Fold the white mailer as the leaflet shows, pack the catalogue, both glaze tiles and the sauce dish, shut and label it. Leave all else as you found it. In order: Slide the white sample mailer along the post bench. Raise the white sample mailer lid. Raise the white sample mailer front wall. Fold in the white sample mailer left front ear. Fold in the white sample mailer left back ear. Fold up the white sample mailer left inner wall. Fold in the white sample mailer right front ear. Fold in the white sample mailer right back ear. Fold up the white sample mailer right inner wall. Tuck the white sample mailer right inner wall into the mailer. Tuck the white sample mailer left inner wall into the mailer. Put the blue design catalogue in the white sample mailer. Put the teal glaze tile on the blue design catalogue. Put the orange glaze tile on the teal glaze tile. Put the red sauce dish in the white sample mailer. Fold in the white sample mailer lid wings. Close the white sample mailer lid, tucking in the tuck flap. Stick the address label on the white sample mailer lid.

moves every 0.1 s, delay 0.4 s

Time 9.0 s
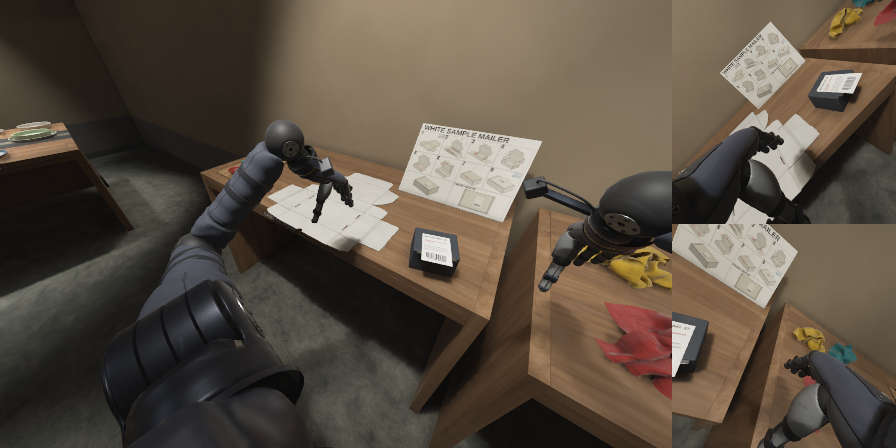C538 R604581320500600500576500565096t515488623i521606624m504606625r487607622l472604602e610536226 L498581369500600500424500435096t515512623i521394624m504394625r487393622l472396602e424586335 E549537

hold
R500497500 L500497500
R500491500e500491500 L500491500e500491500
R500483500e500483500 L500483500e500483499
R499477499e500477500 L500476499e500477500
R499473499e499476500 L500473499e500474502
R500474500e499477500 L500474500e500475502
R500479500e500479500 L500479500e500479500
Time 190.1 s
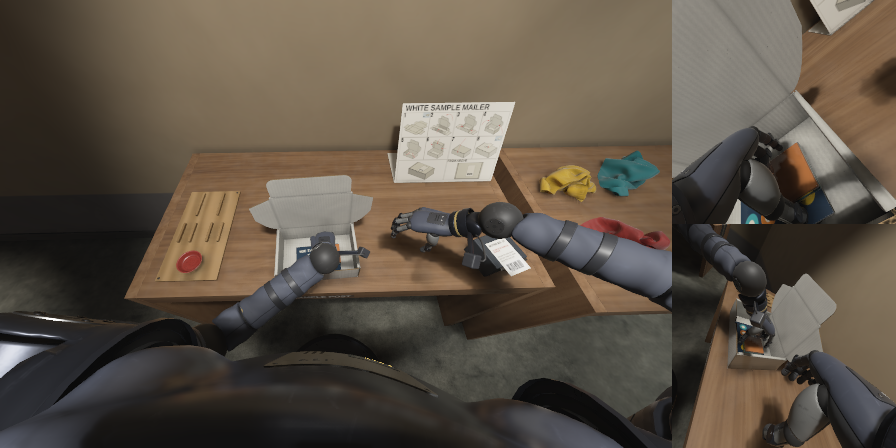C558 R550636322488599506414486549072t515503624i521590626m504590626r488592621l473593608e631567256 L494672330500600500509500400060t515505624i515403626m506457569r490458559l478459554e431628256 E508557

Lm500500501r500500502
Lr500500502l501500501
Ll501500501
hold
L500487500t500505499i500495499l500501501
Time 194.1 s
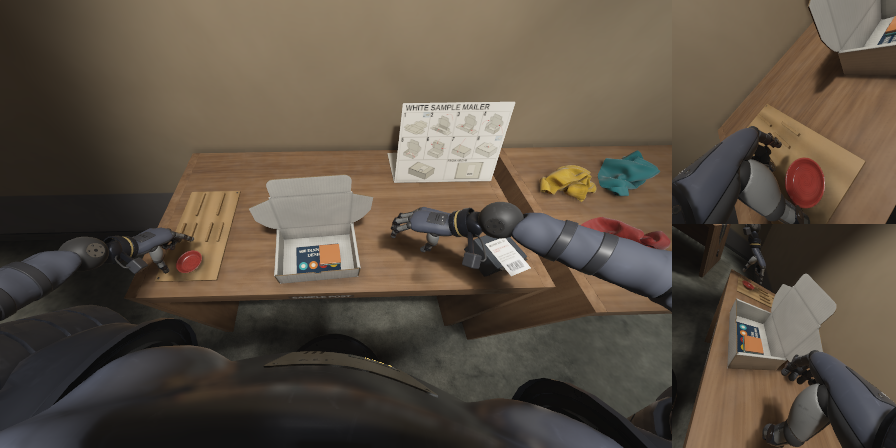C558 R550635322488599506414486549072t515503624i521590626m504590626r488592621l473593608e631567256 L378656322500600500467500406068t515510623i515397625m506456574r490459566l479461560e364563234 E508557

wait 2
L499513499e503513500
L498527499e505521502
L499529499
L499524500
L499521500
L500518500
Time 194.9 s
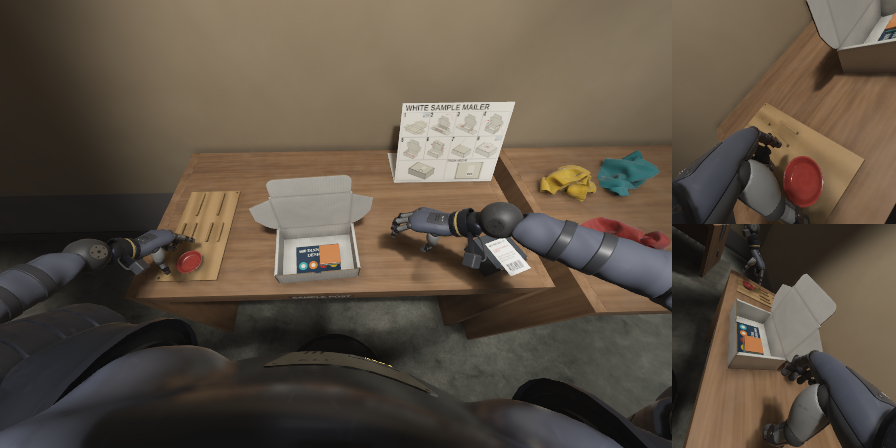C558 R550636322488599506414486549072t515503624i521590626m504590626r488592621l473593608e631567256 L378660321500600500467500406068t515510623i515397625m506456574r490459566l479461560e364566234 E508557

L501510499
L500503500
hold
L500500500
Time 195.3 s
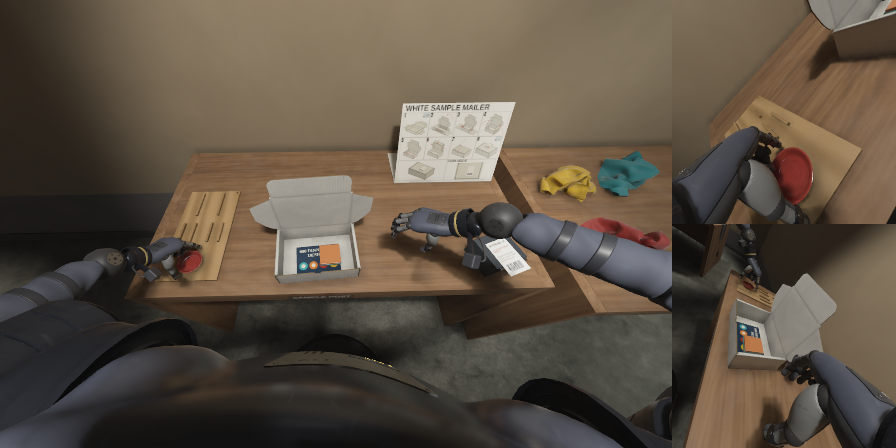C558 R550636322488599506414486549072t515503624i521590626m504590626r488592621l473593608e631567255 L378670321500600500467500406068t515510623i515397625m506456574r490459566l479461560e367574236 E508557

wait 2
Lt500496501i500504501
Lt500486501i500514501
Lt500485501i500514501
Lt500489500i500510500
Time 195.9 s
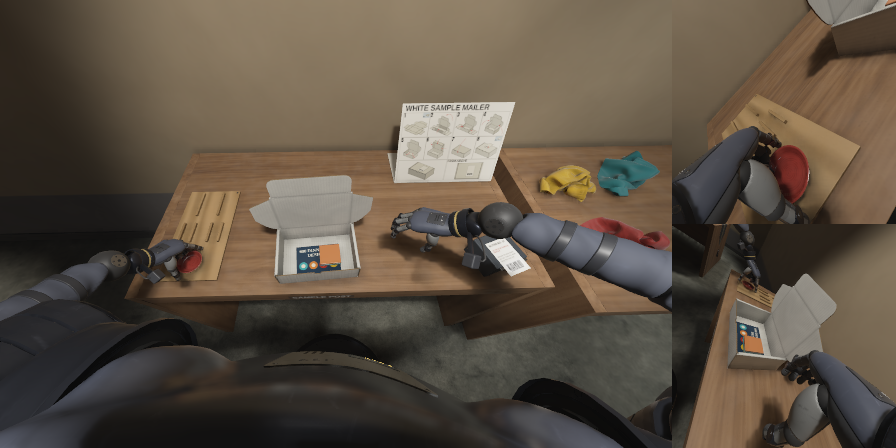C558 R550636322488599506414486549072t515503624i521590626m504590626r488592621l473593608e631567256 L378672321500600500467500406068t515510623i515397625m506456574r490459566l479461560e368577236 E508557

Lt500497500i500499500
Lt501495501i501505501m500500499l500500499
Lt501487500i501515500m500500497r500500497l500500497
Lt501480499i502523499l501500497
L500499500t500480499m500500497r500500497
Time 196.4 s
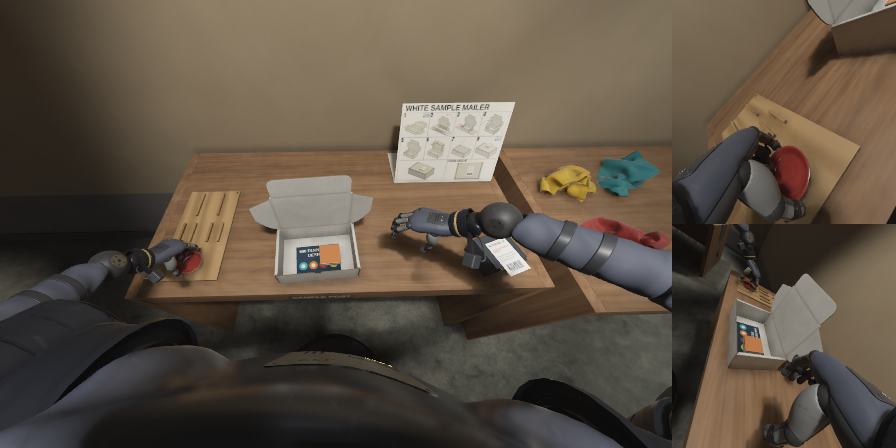C558 R550636322488599506414486549072t515503624i521590626m504590626r488592621l473593608e631567256 L378672321500600500467500406049t515497625i515410626m506456574r490459566l479461560e368577236 E508557

L499488500t500477498i501521498m500500497r500500497l501499497
L500475500m500500497
L504470500t502477499m500500497r500500497l500500498
L510472500i501520499m500500497r500499497l500500498e496484492
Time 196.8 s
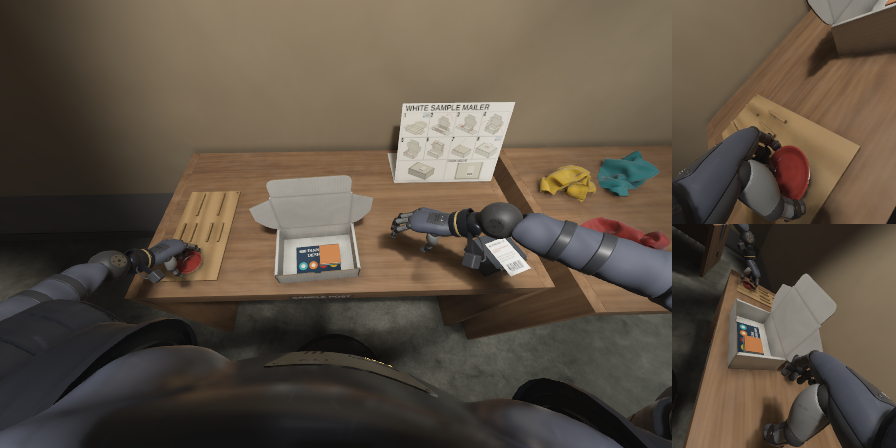C558 R550636322488599506414486549072t515503624i521590626m504590626r488592621l473593608e631567256 L378672321500600500467500406046t515496625i515413626m506456572r490460563l479461557e368577236 E508557

L524477500e501499488
L539483501m500500497r500499498l500499498e507517484
L549487502e510525488
L553490502m500499497r500499498l500499498e510526494
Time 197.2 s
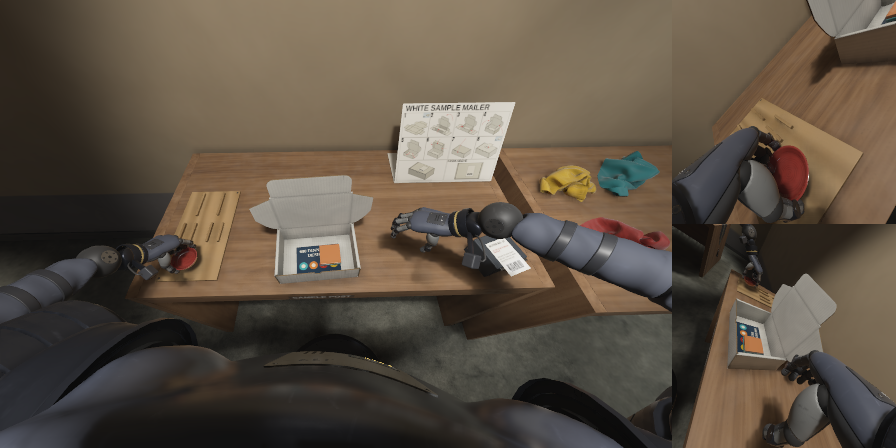C558 R550636322488599506414486549072t515503624i521590626m504590626r488592621l473593608e631567256 L378664321500600500467500406045t514495624i515414625m506456568r490460560l479460555e365570235 E508557

L555491502
L555491503
L555492503
L554493502
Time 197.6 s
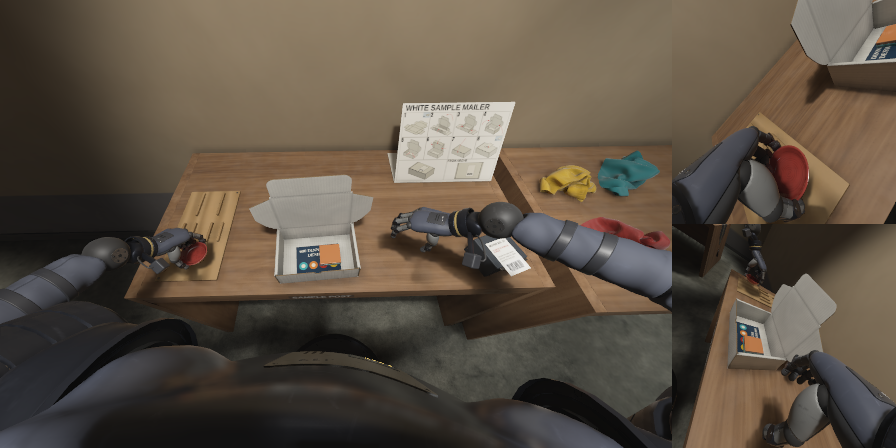C558 R550635322488599506414486549072t515503624i521590626m504590626r488592621l473593608e631567256 L393656322500600500467500406045t515495624i515414625m506456565r490459558l478459552e367574229 E508557

L555495503
L555497504
L555499504
L555500504
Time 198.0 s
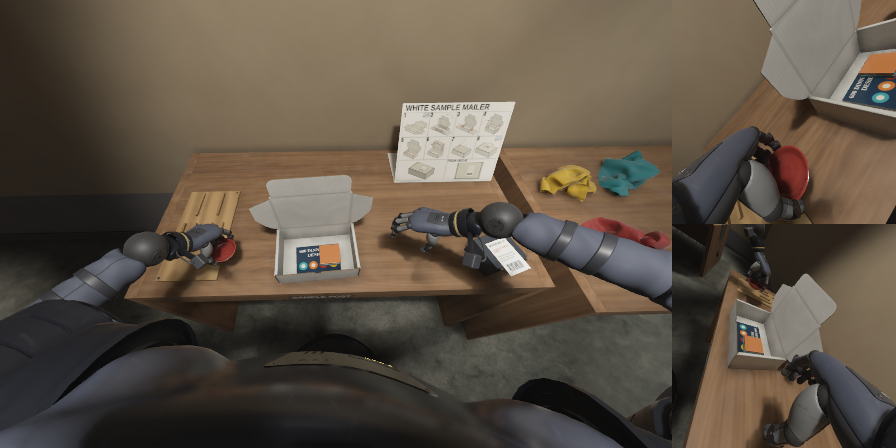C558 R550635322488599506414486549072t515503624i521590626m504590626r488592621l473593608e631567255 L416652323500600500467500406045t515495624i515414625m506455563r490458556l478459551e373586231 E508557

L555501505
L555502505
L555503505
L554502505
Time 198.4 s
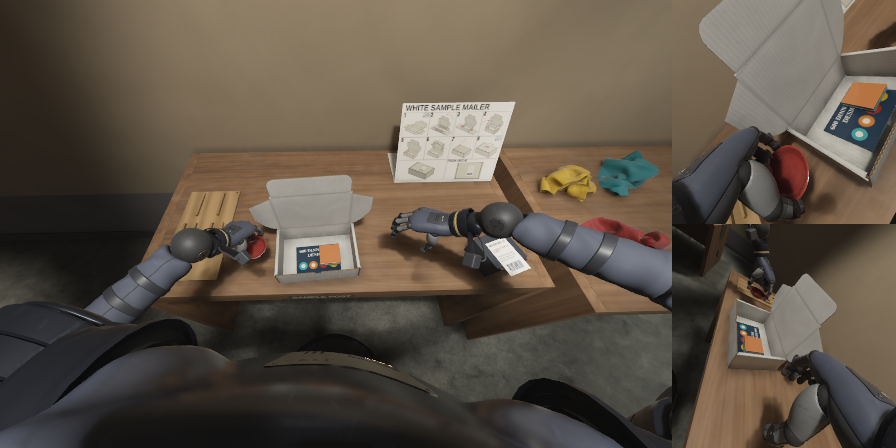C558 R550635322488599506414486549072t515503624i521590626m504590626r488592621l473593608e631567256 L440651324500600500467500406045t515495624i515414625m506455563r490458556l478459551e383603238 E508557

L537501503
L515500501
hold
hold
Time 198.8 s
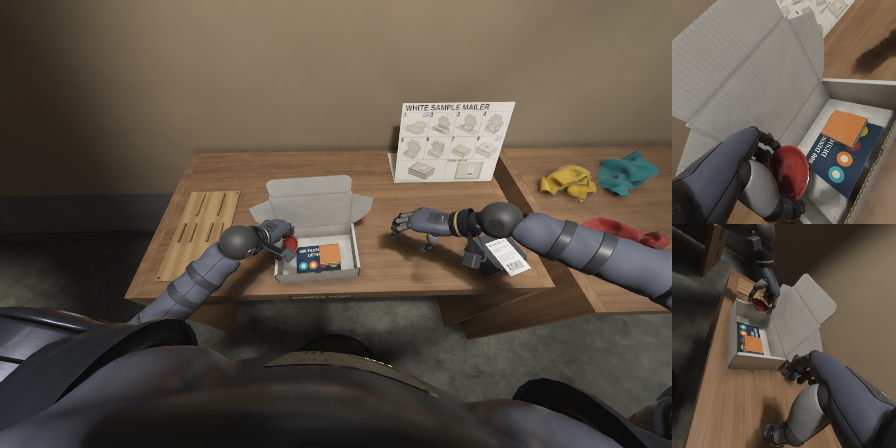C558 R550635322488599506414486549072t515503624i521590626m504590626r488592621l473593608e631567256 L464652327500600500467500406045t515495624i515414625m506455563r490458556l478459551e401618246 E508557

hold
hold
L500500500
hold
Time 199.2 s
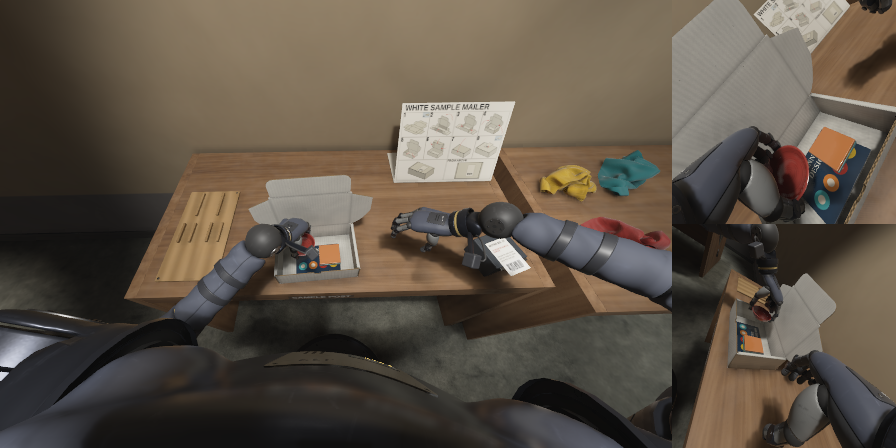C558 R550636322488599506414486549072t515503624i521590626m504590626r488592621l473593608e631567255 L473652327500600500467500406045t515495624i515414625m506455563r490458556l478459551e409622250 E508557

L499500500
hold
hold
L501513500
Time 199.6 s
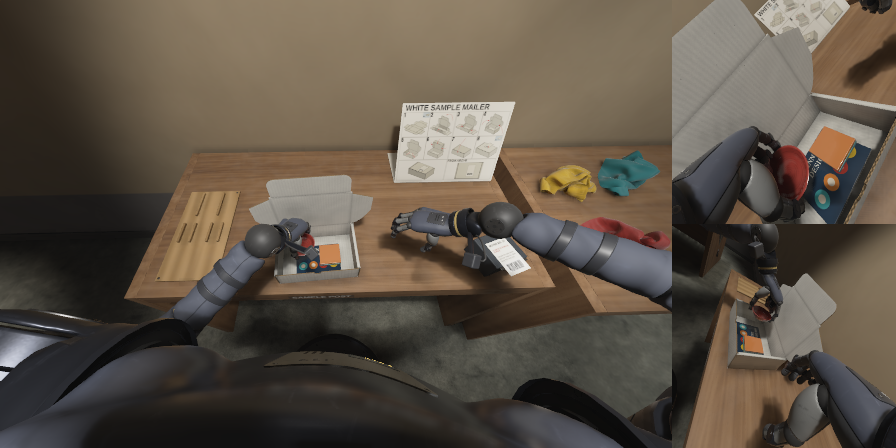C558 R550636322488599506414486549072t515503624i521590626m504590626r488592621l473593608e631567255 L473652327500600500466500406045t515495624i515414625m506455563r490458556l478459551e409622250 E508557

L501526500
L501531500
L500530500
L500524500
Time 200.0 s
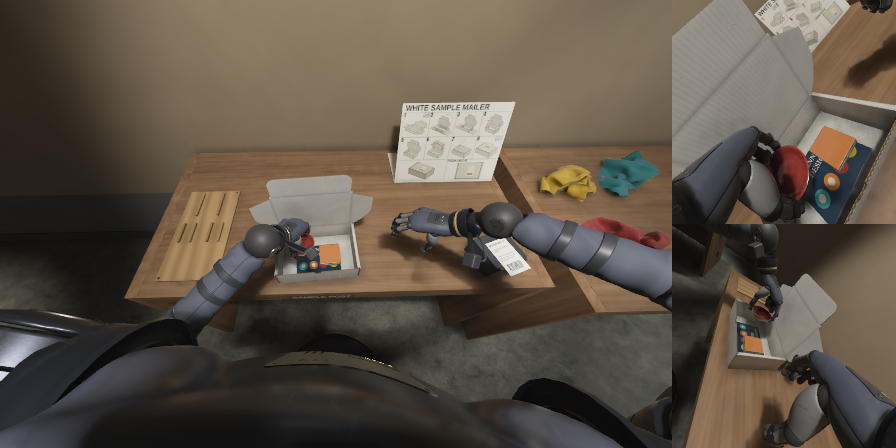C558 R550636322488599506414486549072t515503624i521590626m504590626r488592621l473593608e631567256 L473652328500600500466500406045t515495624i515414625m506455563r490458556l478459551e409622250 E508557

L500518500
L500514500
L500512499
L500507499
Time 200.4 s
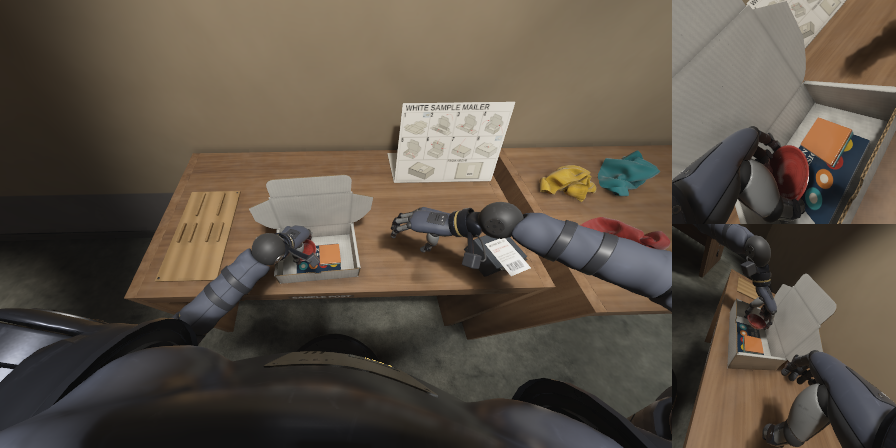C558 R550636322488599506414486549072t515503624i521590626m504590626r488592621l473593608e631567256 L473664328500600500466500406045t515495624i515414625m506455563r490458556l478459551e410623247 E508557

hold
hold
hold
hold
